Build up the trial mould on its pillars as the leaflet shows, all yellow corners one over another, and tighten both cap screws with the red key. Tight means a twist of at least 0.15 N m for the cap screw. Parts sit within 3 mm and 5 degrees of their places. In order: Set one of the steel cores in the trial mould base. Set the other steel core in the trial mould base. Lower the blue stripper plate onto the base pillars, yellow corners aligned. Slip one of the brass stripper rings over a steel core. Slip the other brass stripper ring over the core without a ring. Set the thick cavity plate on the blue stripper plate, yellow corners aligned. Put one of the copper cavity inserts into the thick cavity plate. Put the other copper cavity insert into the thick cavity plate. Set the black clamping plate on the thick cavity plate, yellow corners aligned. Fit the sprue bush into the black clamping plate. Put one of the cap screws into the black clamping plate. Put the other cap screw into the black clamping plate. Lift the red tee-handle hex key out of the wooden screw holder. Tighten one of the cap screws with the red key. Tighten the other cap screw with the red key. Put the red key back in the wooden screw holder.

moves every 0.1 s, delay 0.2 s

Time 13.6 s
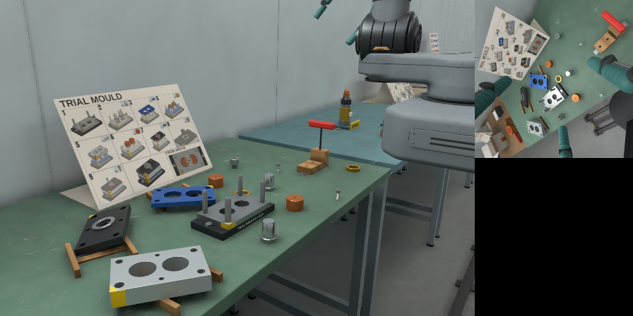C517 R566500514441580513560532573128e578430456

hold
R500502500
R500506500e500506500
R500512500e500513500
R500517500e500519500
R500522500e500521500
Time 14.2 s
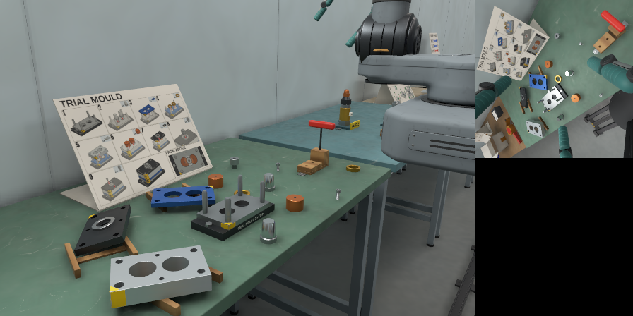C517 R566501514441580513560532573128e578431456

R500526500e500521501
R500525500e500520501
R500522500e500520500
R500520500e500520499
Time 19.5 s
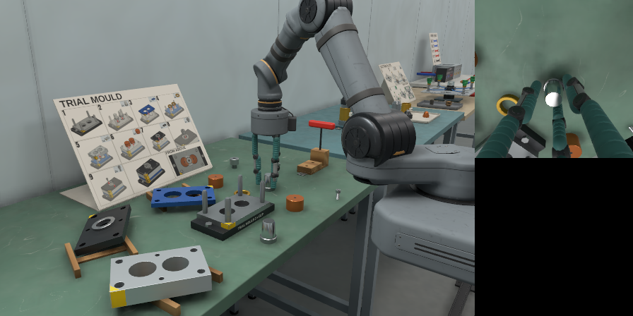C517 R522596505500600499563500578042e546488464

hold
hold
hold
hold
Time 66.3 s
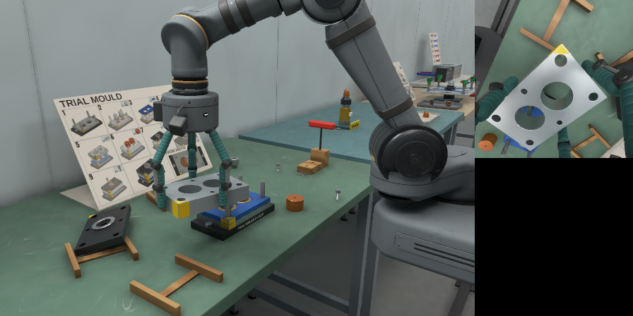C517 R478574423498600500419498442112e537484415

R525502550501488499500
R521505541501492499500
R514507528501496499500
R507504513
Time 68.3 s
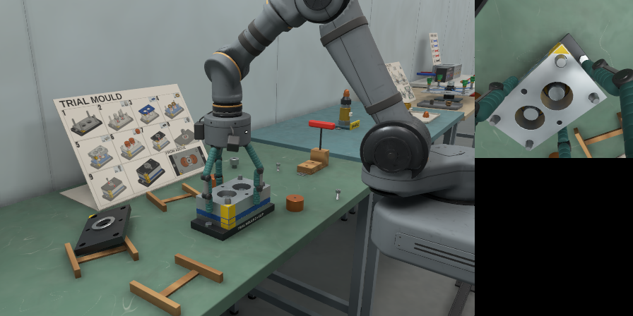C517 R495590455499600500437500422112e538484430

R500502501501500500516
hold
hold
hold
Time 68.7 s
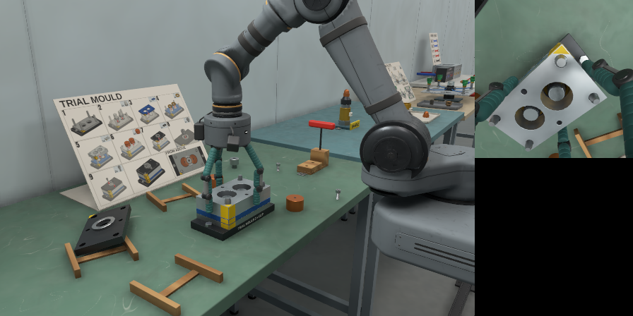C517 R495590455499600500437500422114e538484430

hold
hold
hold
hold
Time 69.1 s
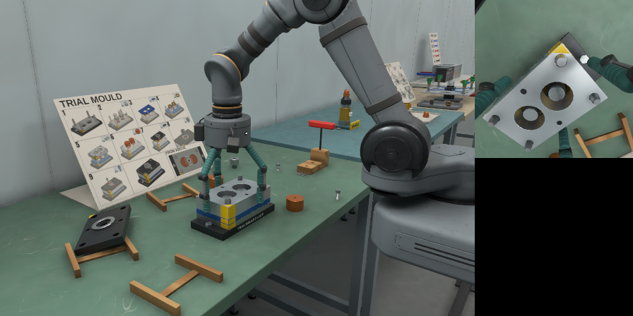C517 R495590455499600501437500422128e538484430

R500491500
R500480501500500501492
R498472507503499504500
R496470515506499507484
R494472525508500510500
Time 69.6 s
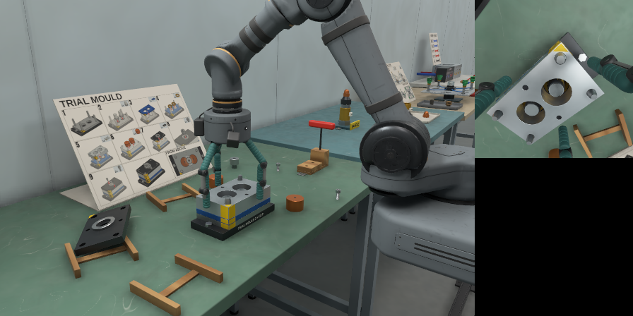C517 R495586455499600501437500422126e540483429

R492477533510500512487
R491482538511500513500
R491486540511501512483
R490490545508501508500
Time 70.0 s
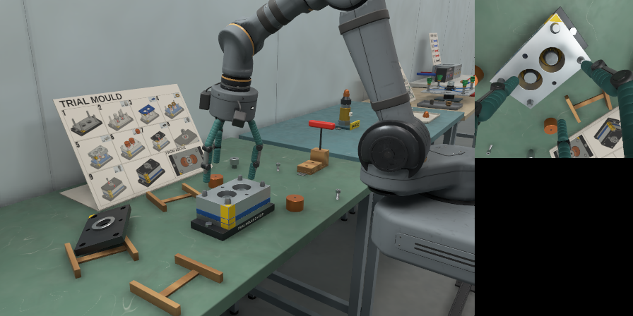C517 R493575463487599511437500422109e549479426

R490494548503500503482
R489499550499500499500
R490503548496500496486e476514541
R492508542493500492500
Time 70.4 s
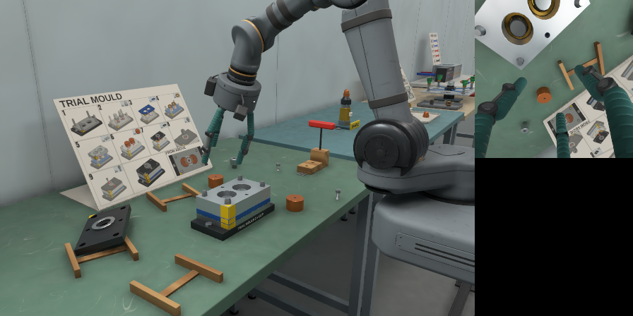C517 R489570482473593524437502423088e550479432

R494514536490500489486
R495521532489500488500
R496526528490500488500
R497528517492500491500
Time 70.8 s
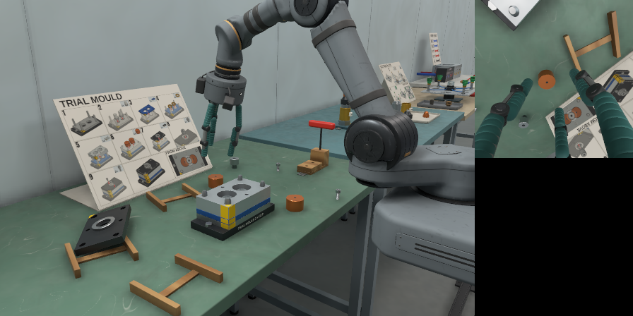C517 R485573503485598513437501422067e538487454

R499526508495500495500
R500516503498500498500
hold
hold
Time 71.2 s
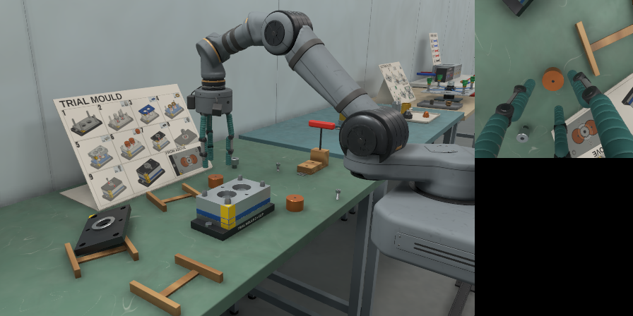C517 R484584512500600500437500422062e527500472

hold
R500509500501500501494
R501519500
R501521499
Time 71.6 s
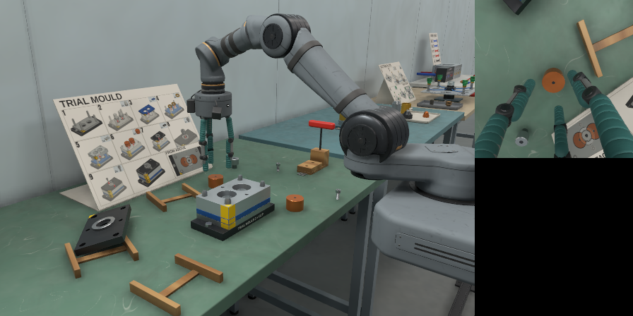C517 R484586512500600500437500422062e526501472

R500518500
R500510500
R500503500
hold
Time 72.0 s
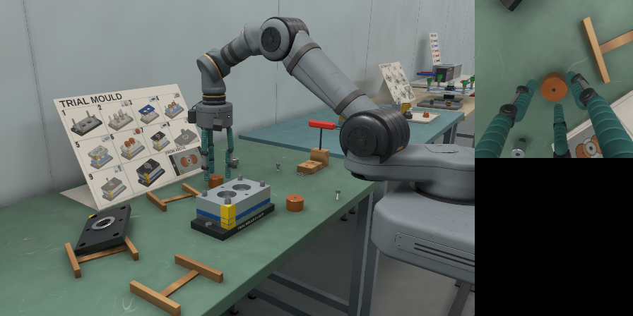C517 R485594512499600501437500422056e526503472

R500500500500499500480
hold
R500500500500500500500
hold
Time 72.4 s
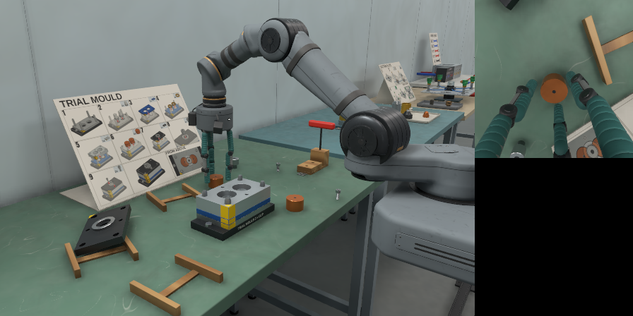C517 R485595512499600501437500422056e525503472

hold
hold
hold
hold
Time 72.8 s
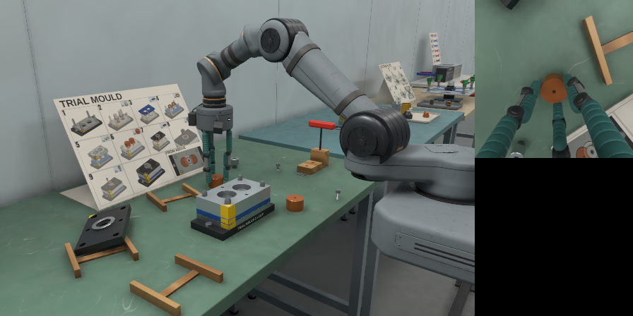C517 R485595512499600501437500422043e525503472

R500490499500500500504
R500479495
R503470482
R506468467
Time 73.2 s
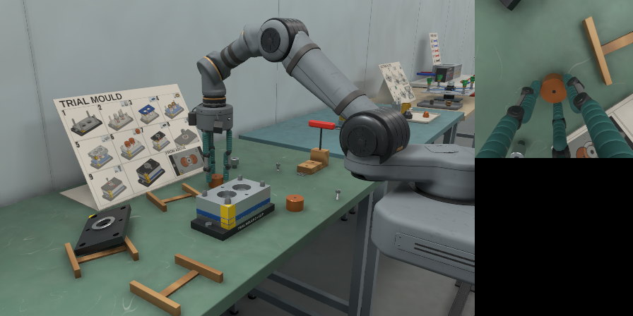C517 R485593512499600501437500422043e526502472

R508469457
R509472452
R510476451
R510479449
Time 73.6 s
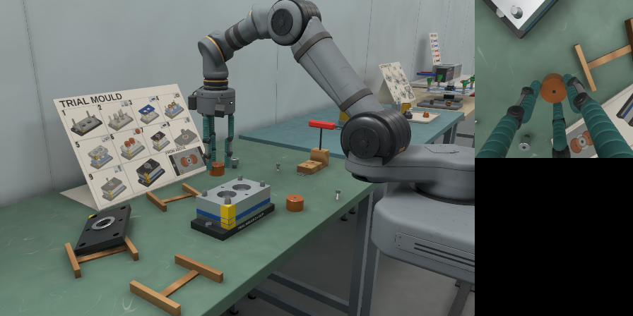C517 R486580499498600501437500422043e531492461

R510482447
R510486447
R510493446
R509500448e512494464
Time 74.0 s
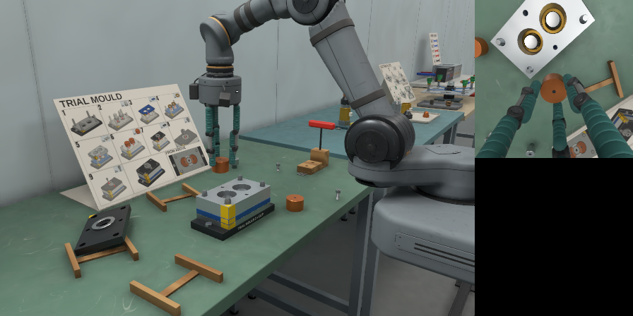C517 R490571477498600501437500422043e538484444

R507510461
R505517477
R502513491
hold
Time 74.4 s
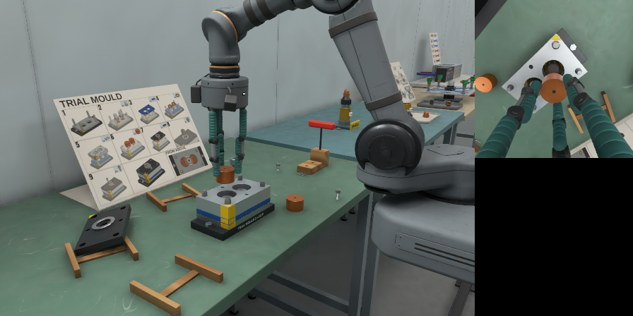C517 R493570458499600501437500422043e544480429

hold
R500499499
hold
hold
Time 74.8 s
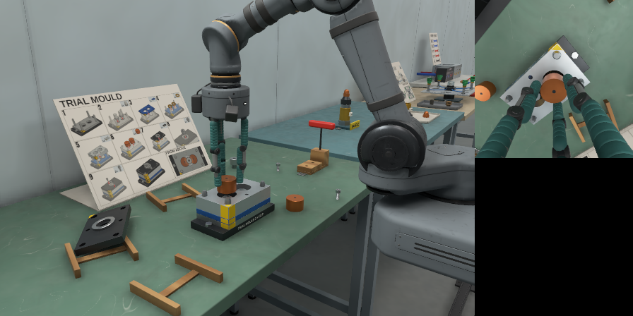C517 R494575454499600501437500422043e544481428

R500505499
R501510499501500500500
R500512500
R500511500
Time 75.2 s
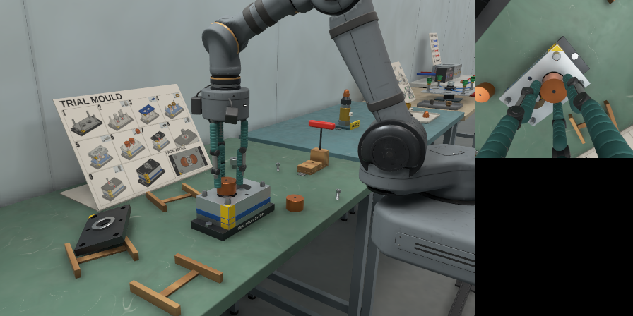C517 R494576454499600501437500422043e543481428

R500510500
R500507500
R500504500
hold
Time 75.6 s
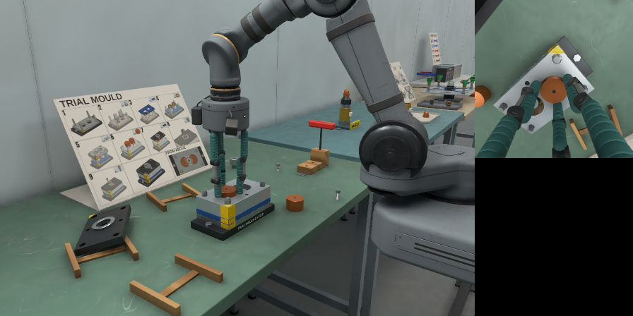C517 R494581454499600501437501422043e542482428

hold
R500501500500500500510
R500501500500500500508
hold
hold
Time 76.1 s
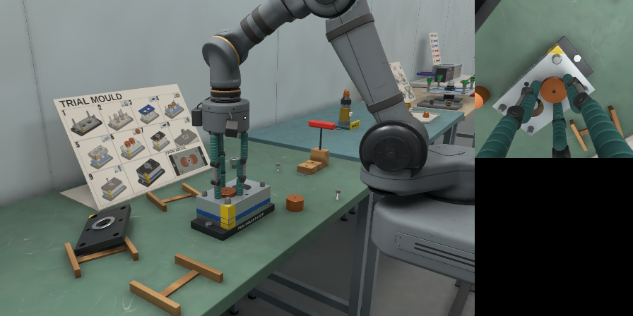C517 R494582454499600501437500422044e541482428

hold
hold
R501492500
R501484500
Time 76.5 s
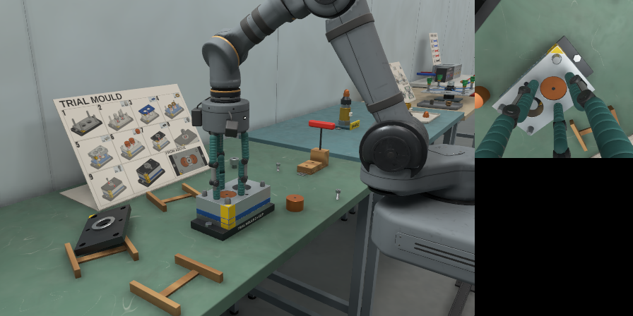C517 R494582454499600501437500422051e541482428

R500480500
R499481500
R499489500
hold
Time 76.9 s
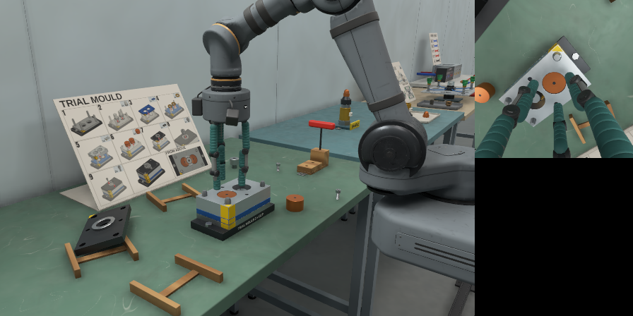C517 R494576454499600501437500422051e543481428

hold
R500500500
hold
B500503500
B500510500
B500521500
